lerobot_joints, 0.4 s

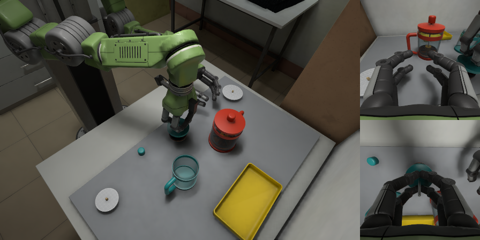R joints -22 25 69 14 52 -138 -17, 580 6 82, 0 0 -100, -3 100 0, 0, tips 18 -6 144, 18 6 145, -18 4 144, -18 -7 145. L joints 1 -44 57 92 36 -37 74, 581 152 85, 95 -21 -24, -21 -98 0, 30, tips 18 23 147, 18 -23 147, -18 -23 147, -18 23 147. Torso joints 694. Base. Camera 825 -265 600, -39 44 -81, 71 70 4
{"right_j1.pos": -22.1, "right_j2.pos": 25.0, "right_j3.pos": 68.9, "right_j4.pos": 14.0, "right_j5.pos": 52.4, "right_j6.pos": -137.9, "right_j7.pos": -17.5, "right_grip.pos": 0, "right_thumb_x.pos": 18.4, "right_thumb_y.pos": -6.2, "right_thumb_z.pos": 144.5, "right_index_x.pos": 18.4, "right_index_y.pos": 5.6, "right_index_z.pos": 144.7, "right_middle_x.pos": -18.4, "right_middle_y.pos": 4.5, "right_middle_z.pos": 144.5, "right_ring_x.pos": -18.4, "right_ring_y.pos": -7.2, "right_ring_z.pos": 144.6, "left_j1.pos": 1.3, "left_j2.pos": -43.7, "left_j3.pos": 56.6, "left_j4.pos": 91.9, "left_j5.pos": 35.5, "left_j6.pos": -36.5, "left_j7.pos": 73.5, "left_grip.pos": 24, "left_thumb_x.pos": 18.4, "left_thumb_y.pos": 23.2, "left_thumb_z.pos": 146.6, "left_index_x.pos": 18.4, "left_index_y.pos": -22.6, "left_index_z.pos": 146.7, "left_middle_x.pos": -18.4, "left_middle_y.pos": -23.4, "left_middle_z.pos": 146.9, "left_ring_x.pos": -18.4, "left_ring_y.pos": 22.8, "left_ring_z.pos": 147.0, "t1.pos": 694.4, "forward.pos": 0.0, "left.pos": 0.0, "turn_left.pos": 0.0}

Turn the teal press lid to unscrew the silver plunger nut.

{"right_j1.pos": -22.2, "right_j2.pos": 25.2, "right_j3.pos": 68.9, "right_j4.pos": 13.6, "right_j5.pos": 52.2, "right_j6.pos": -137.6, "right_j7.pos": 36.6, "right_grip.pos": 0, "right_thumb_x.pos": 18.4, "right_thumb_y.pos": 7.4, "right_thumb_z.pos": 135.2, "right_index_x.pos": 18.4, "right_index_y.pos": -15.3, "right_index_z.pos": 131.6, "right_middle_x.pos": -18.4, "right_middle_y.pos": -16.1, "right_middle_z.pos": 130.3, "right_ring_x.pos": -18.4, "right_ring_y.pos": 13.6, "right_ring_z.pos": 130.6, "left_j1.pos": 1.3, "left_j2.pos": -43.7, "left_j3.pos": 56.7, "left_j4.pos": 91.9, "left_j5.pos": 35.5, "left_j6.pos": -36.6, "left_j7.pos": 73.7, "left_grip.pos": 24, "left_thumb_x.pos": 18.4, "left_thumb_y.pos": 23.0, "left_thumb_z.pos": 146.9, "left_index_x.pos": 18.4, "left_index_y.pos": -22.9, "left_index_z.pos": 146.8, "left_middle_x.pos": -18.4, "left_middle_y.pos": -23.4, "left_middle_z.pos": 147.2, "left_ring_x.pos": -18.4, "left_ring_y.pos": 23.5, "left_ring_z.pos": 146.6, "t1.pos": 693.3, "forward.pos": 0.1, "left.pos": 0.0, "turn_left.pos": 0.0}
